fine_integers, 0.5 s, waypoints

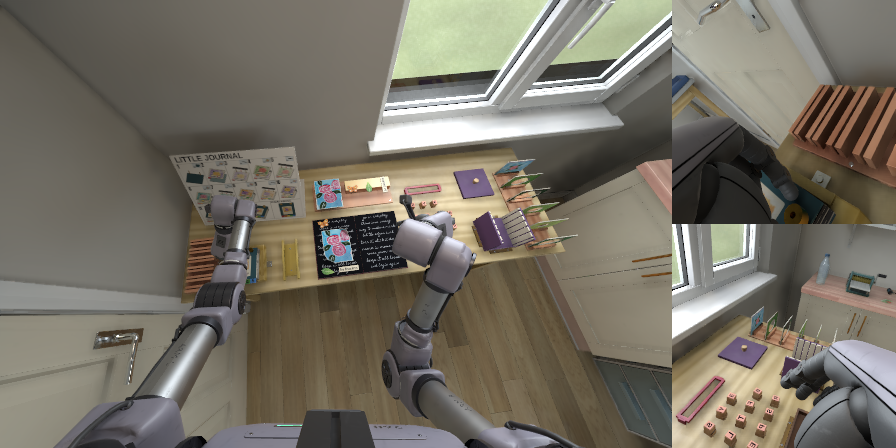R 455 -232 1152, 42 8 -90, 18 -98 0, 96, tips 15 -12 123, 26 105 124, 5 106 125, -16 106 122, -40 102 103. L 430 405 889, 0 0 -100, 94 -35 0, 13, tips 15 -27 125, 22 -66 126, 5 -43 74, -11 -40 66, -27 -38 59. Base. Camera 216 0 1722, 37 0 -93, 1 -100 0
45508,-23217,115166,-30130,-2749,-6779,9600,1501,-1204,12307,2592,10542,12444,500,10633,12532,-1610,10618,12174,-3972,10202,10319,43020,40535,88902,25761,17970,-23,1262,1534,-2673,12475,2212,-6571,12580,500,-4300,7390,-1128,-3974,6584,-2704,-3757,5934,0,0,0

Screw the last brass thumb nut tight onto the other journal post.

45519,-23203,115176,-30126,-2750,-6779,9600,1499,-1201,12307,2591,10539,12445,500,10631,12533,-1610,10615,12175,-3972,10200,10320,43047,40554,88818,25785,17929,-24,84,1539,-3417,12477,2188,-5722,12590,500,-4301,7400,-1150,-3991,6516,-2716,-3796,5908,3,-7,1
